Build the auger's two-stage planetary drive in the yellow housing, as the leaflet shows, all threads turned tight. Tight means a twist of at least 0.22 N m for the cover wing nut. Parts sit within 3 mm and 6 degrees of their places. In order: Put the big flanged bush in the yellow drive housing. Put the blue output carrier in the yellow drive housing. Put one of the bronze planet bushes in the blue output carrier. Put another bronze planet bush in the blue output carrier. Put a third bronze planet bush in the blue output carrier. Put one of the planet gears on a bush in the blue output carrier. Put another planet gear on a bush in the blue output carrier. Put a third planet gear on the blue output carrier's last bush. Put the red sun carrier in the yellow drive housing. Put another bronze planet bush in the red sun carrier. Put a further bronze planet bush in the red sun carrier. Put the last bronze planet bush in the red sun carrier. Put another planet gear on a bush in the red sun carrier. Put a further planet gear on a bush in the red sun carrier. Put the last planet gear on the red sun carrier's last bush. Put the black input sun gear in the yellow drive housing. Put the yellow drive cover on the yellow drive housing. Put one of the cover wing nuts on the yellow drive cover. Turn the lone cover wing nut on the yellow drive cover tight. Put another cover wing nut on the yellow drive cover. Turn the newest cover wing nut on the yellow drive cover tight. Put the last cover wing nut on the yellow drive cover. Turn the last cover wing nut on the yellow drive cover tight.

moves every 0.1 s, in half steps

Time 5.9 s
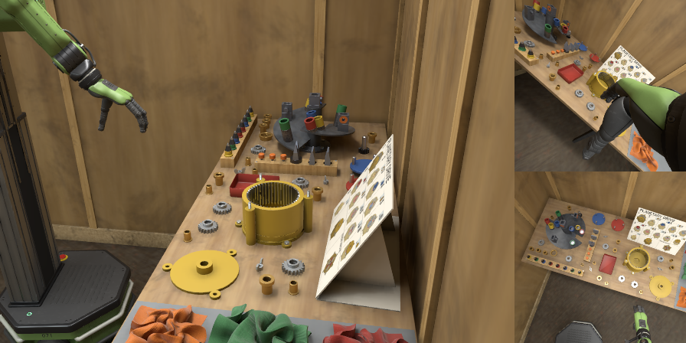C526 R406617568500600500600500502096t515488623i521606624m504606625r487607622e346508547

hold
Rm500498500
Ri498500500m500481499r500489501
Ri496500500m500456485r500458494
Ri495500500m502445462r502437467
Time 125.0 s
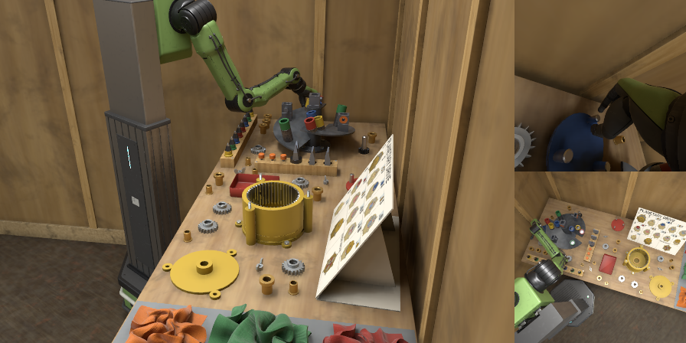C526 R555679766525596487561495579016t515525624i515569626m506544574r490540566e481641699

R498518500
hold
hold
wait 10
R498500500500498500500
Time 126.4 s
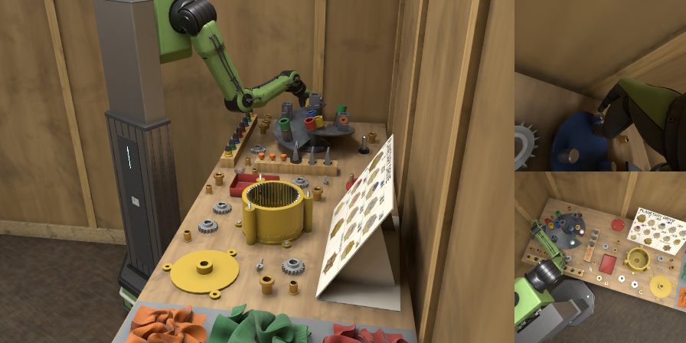C526 R555682766525596487561495579016t515525624i515569626m506544574r490540566e480641699

hold
R500500500500500500500
hold
Rt500504500i500496500
Ri500495500
R498500502t500504500i500495500
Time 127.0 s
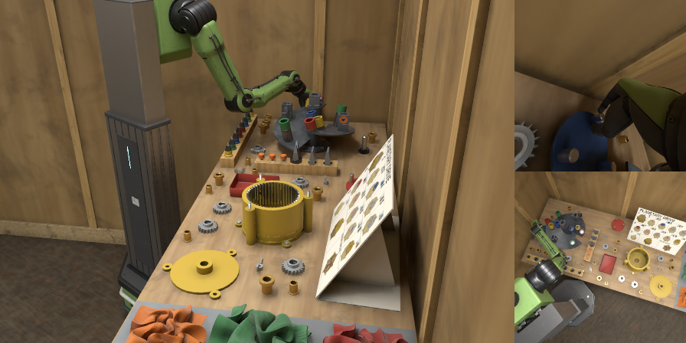C526 R555682766525596487560495580012t515528624i515566626m506544574r490540566e480641698

Rt500504500i500494500
Rt500504500i501494500
Rt500504500i501494500
Rt500504500i501494500
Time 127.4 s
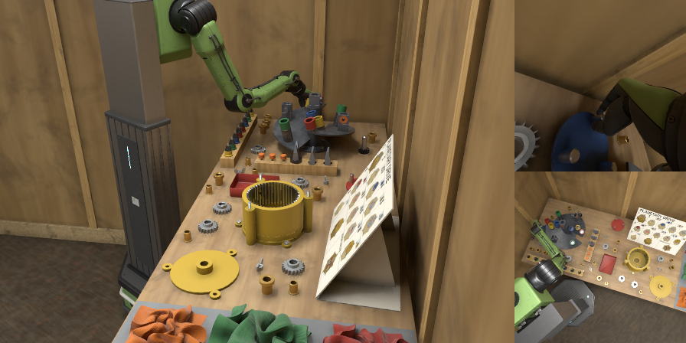C526 R555682766525596487560495580005t515532624i516559626m506544574r490540566e480641699

Rt500499500i501494500
Rt500505498i501493497m500500499
Rt501512496i502487495m500500497r500500497
Rt502518494i503483492
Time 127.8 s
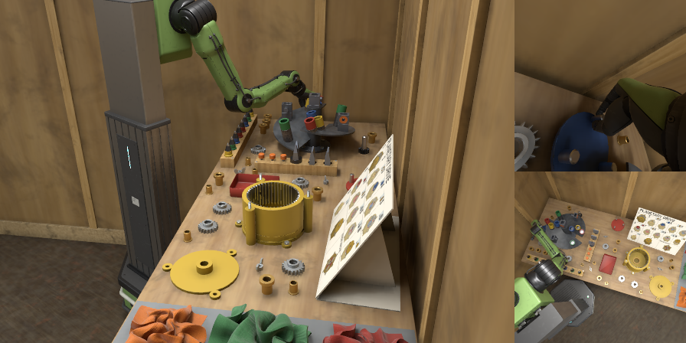C526 R555682766525596487560495580003t515533624i516557626m506544573r490540565e480641699

Rm500500497
Rm500500497r500500497
Rm500500497
Rm500500497r500500497
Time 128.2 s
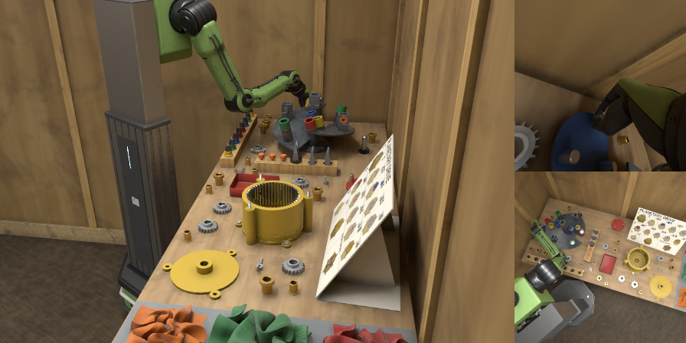C526 R555682766525596487560495580002t516534624i518557625m506544569r490541561e480641699

hold
Rm500500497r500501497
hold
R504500502502502502500m500500497r500501498
R507500505503506504500
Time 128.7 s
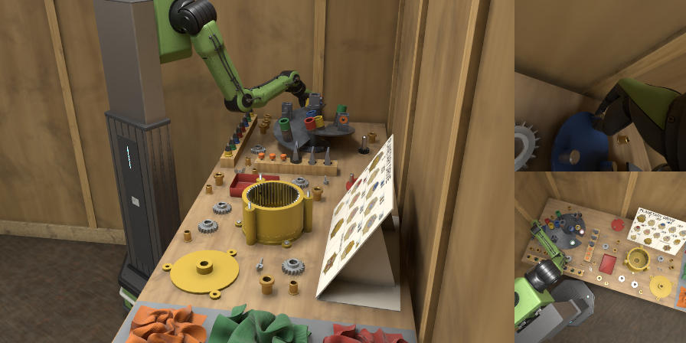C526 R555682766524596487561495579002t516534624i518557625m506544565r490542557e480641699

R509498507503508504500m500501498r500501499
R511500509505508505500
R509500509505508505500
R507498507505508505500
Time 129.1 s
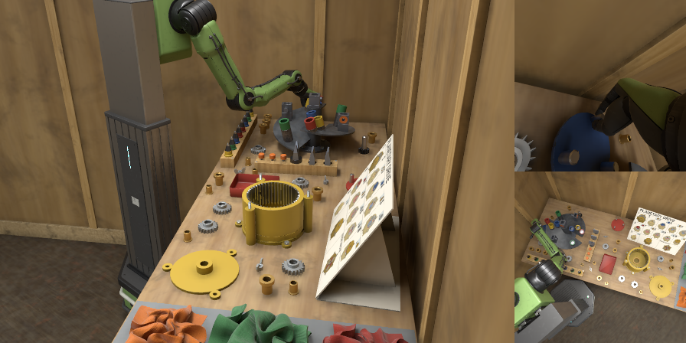C526 R556682767520597489566495575002t516533624i518556625m506545563r490543556e482640700

R507498507505508505500
R507500505505508505500
R507500505505508505500
R507498505505508505500
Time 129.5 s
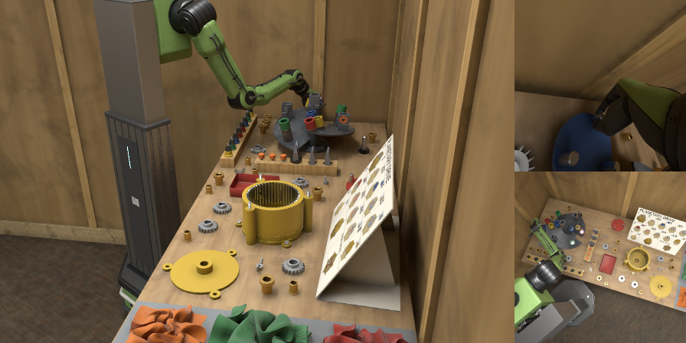C526 R557682768516598491570495571002t515533624i518556625m506545563r490543556e483639701

R507498507505508505500t503517494i501485494r500501499
R507500505506508503500
R505500505506508503500
R505498505505508505500
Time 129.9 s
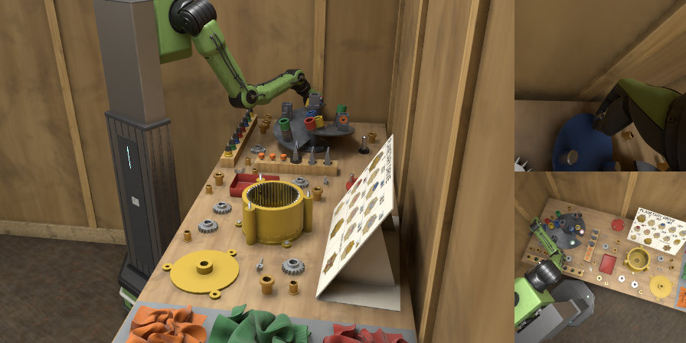C526 R558682769513599493575495566003t515533624i516556625m506545563r489543555e484639702

R505500505505508505500
R508500503506508503500
R508498503506508503500
R506498503505510505500
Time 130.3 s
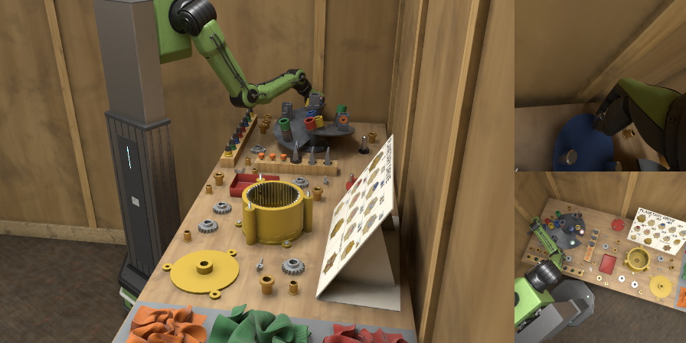C526 R559682769510599496579495561002t515533624i516556625m506545563r490543555e485638703

R506500503505510505500
R506500503506508503500
R506500501504508502500
R506500501504508502500
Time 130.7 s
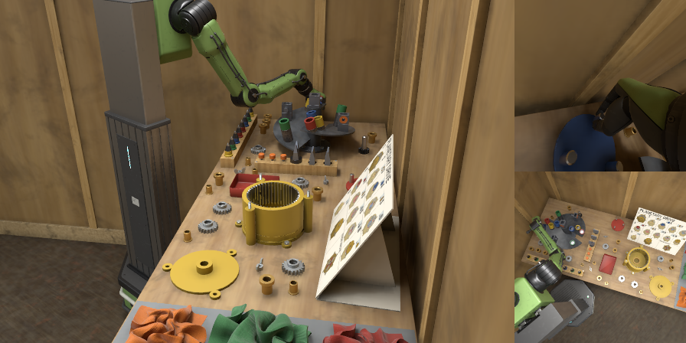C526 R560682770507600499583495556002t515533624i516557625m506545563r490543555e486638703

R506500501506508503500t504518494
R506500503506508503500
R506500503506510503500
R506500501506510503500
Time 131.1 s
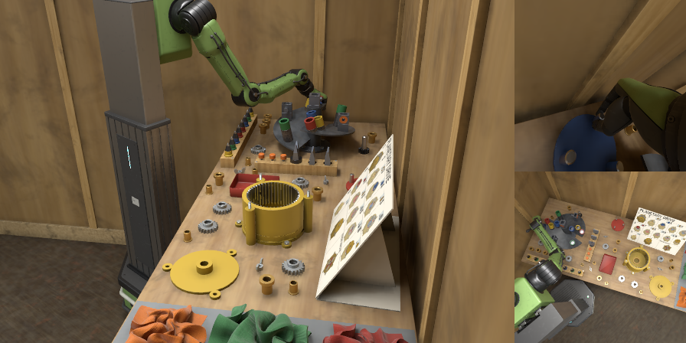C526 R561682770505600503586495551002t515533624i516556625m506545563r490543555e487637703

R506500501506508503500
R504500501504506502500
hold
hold
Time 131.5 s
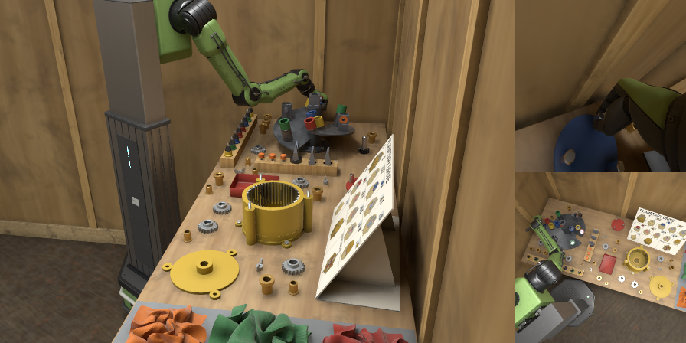C526 R562682770503600505588495547002t515533624i516557625m506545563r489543555e487637703

hold
hold
hold
R504500501502504502500
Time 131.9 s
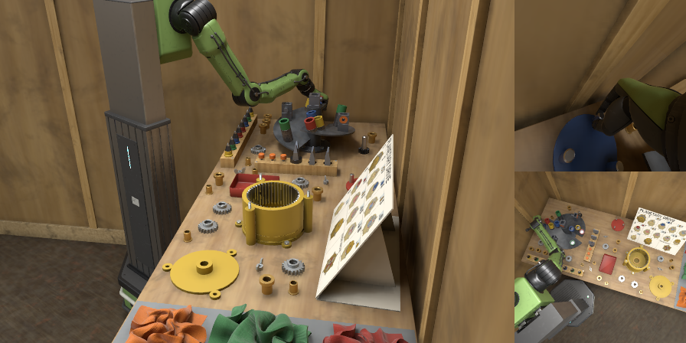C526 R562682770503600505588495547002t515534624i516557625m506545563r490543555e488637703

R506500501501506504500
R506498501501508504500
R506498501501508504500
R504500499503510504500
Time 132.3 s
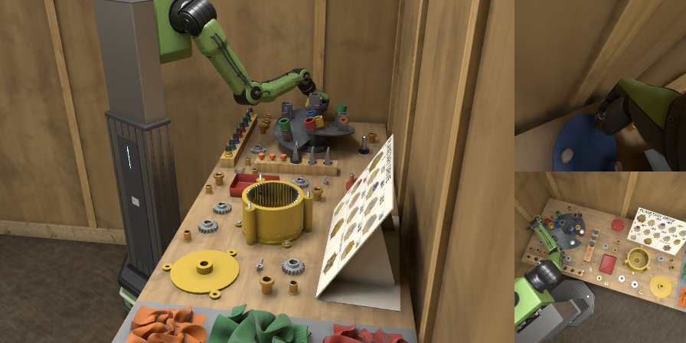C526 R563682770500600506591497542002t516533624i516557625m506545563r489543555e489636704

R504498501503510506500
R502498500501508506500
R504498501501508504500
R504498501503508504500
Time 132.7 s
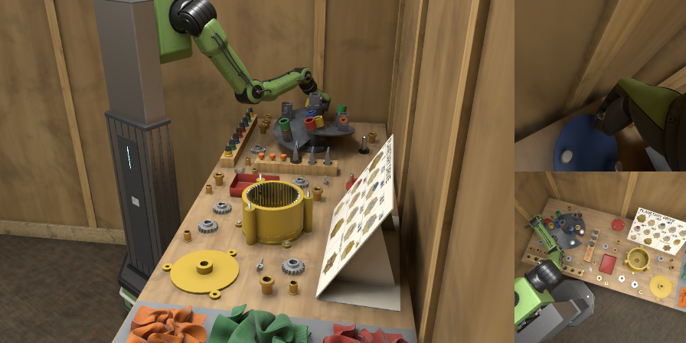C526 R564682770497600508593500536002t516533624i516557625m506545563r489543555e490635705

R504498499503510504500
R502498498503510504500
R502498498501508504500
R502498500501508504500
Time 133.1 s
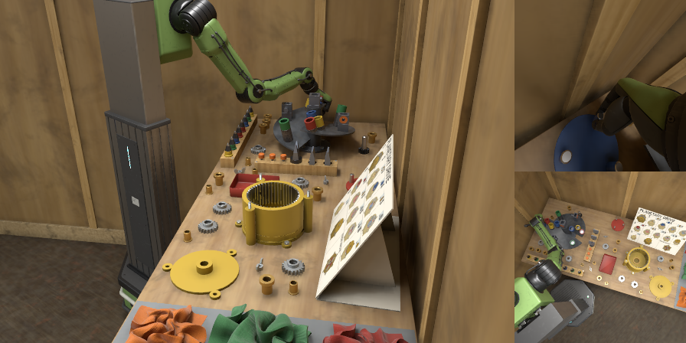C526 R565682770494599510595503530002t516533624i516557625m506545563r489543555e491635705

R504498501501510506500
R504498501501510506500
R504498499501508504500
R502498498501508504500
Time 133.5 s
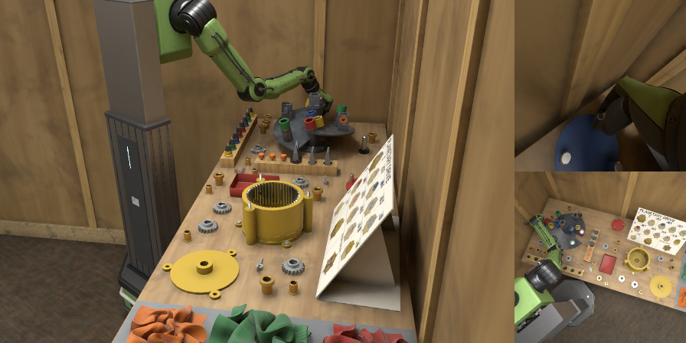C526 R565682770491599512597506524003t516533624i516557625m506545563r490543555e492633706

R502498498503510504500
R502500500503508504500
R502498500501506504500
R502498500500504502500
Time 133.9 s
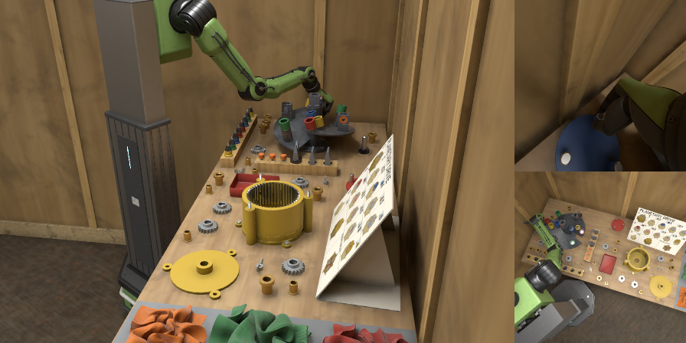C526 R566682769489598514598508518003t515533624i516557625m506545563r489543555e493633707

hold
hold
hold
hold
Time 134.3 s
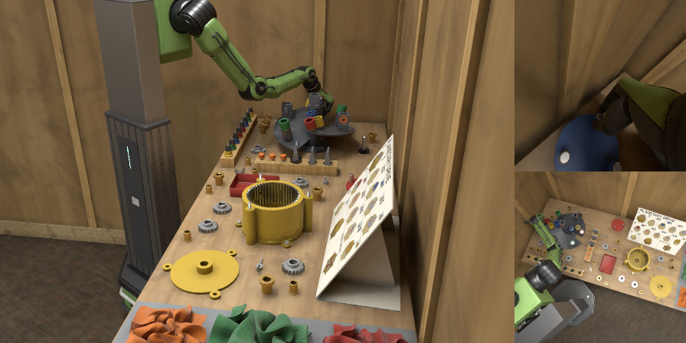C526 R566682769489598514598509518003t516533624i516557625m506545563r490543555e493633707

Rt502509498i501492498
Rt499500500i500499500
Rt500499500i500501500
Rt500498500i500502500
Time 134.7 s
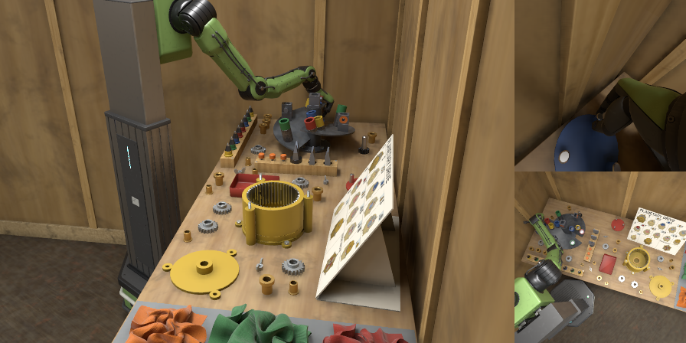C526 R566682769489598514598509518005t515531625i516558626m506545563r490543555e493633707

Rt501497499i500503499
Rt500493500i499509500m500500502r500499502
Rt500495500m500501504r500499505
Rt499497500i499506500m500500505r500499506
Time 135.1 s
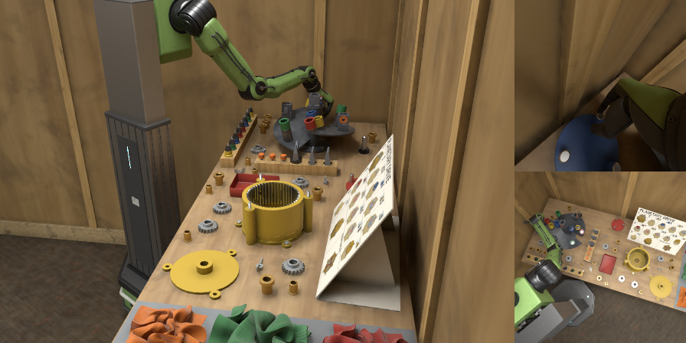C526 R566682769489598514598509518015t515526624i515567626m507545566r490542559e493633707

Rm500498507r500499505
Rr500499505
R500500500498500502500m500499504r500498504
R502500500494496503500m500500502
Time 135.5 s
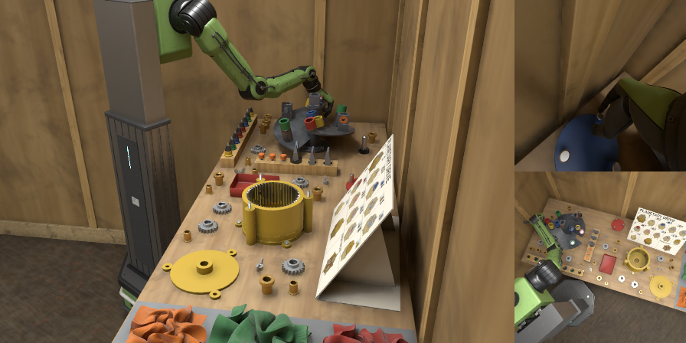C526 R566682769488598513598510518015t515526624i515568625m507543572r490540565e493632707

R504500502491494505500m500500502
R504502502489492507500
R502500502487490506500
R500500502487488506500r500500501
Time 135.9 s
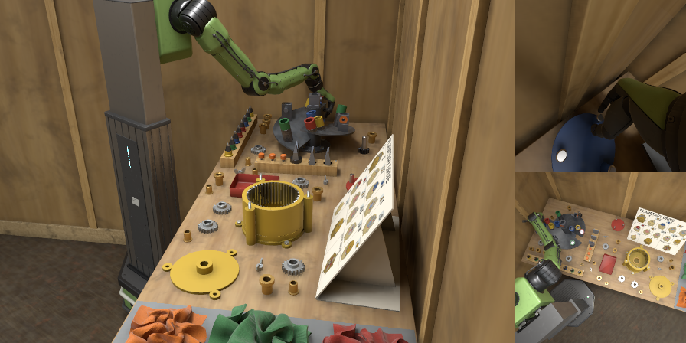C526 R567682770483599504596516523015t515526624i515568625m507543574r490540565e496629711

R500498502489488507500
R500498502489488505500
R500500502489488505500
R500500502489488505500
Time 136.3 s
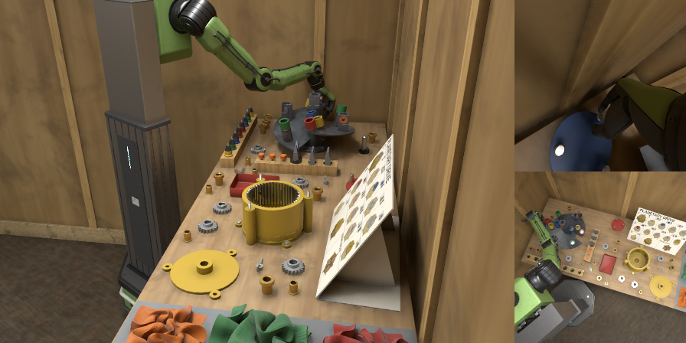C526 R566682770479598494593521530015t515526624i515568625m507543574r490540566e499626715

R499498504492488503500
R500500502494488501500
R500500500496492501500
R500500500
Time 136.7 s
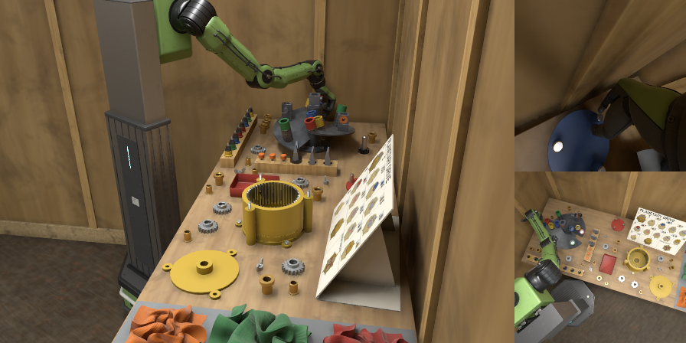C526 R566682770479597489590524536015t515526624i515568625m507543574r490540566e500624717

hold
hold
hold
hold
hold
hold
hold
hold
R500500498
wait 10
Rt500504500i500496500
hold
